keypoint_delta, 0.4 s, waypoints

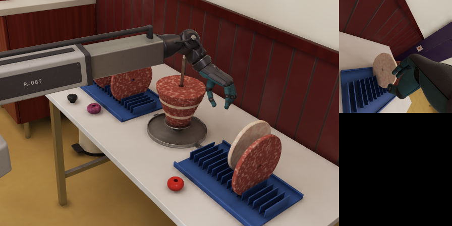R 216 638 1141, 9 98 -20, 97 -13 -21, 27, tips 15 26 122, 21 69 123, 4 68 123, -12 69 120, -28 71 108. Base. Camera 886, 4 52 86, 100 -7 0

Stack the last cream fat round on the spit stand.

R548506439524502582515503540t500500500i500500500m500500499r500499500l500500500 B500500500
